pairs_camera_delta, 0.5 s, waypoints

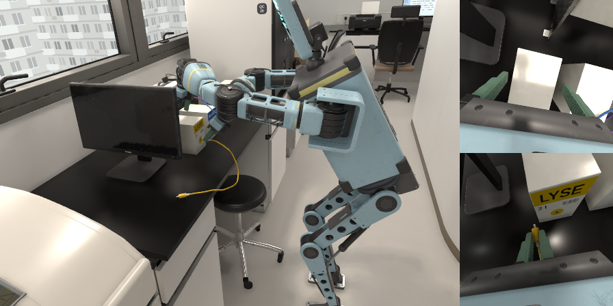R -95 -64 1376, -55 63 55, 34 -43 84, 13. L -217 -177 1438, -22 82 53, 35 -44 83, 110. Base. Camera 1504, -6 -89 -45

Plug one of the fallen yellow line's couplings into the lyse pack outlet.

R: position x=+0 y=+0 z=+0 grip=-12 | L: position x=+1 y=+54 z=+26 rotation rx=+0.0 ry=+0.0 rz=+0.0 | base forward=+0 left=+0 turn_left=+0.0
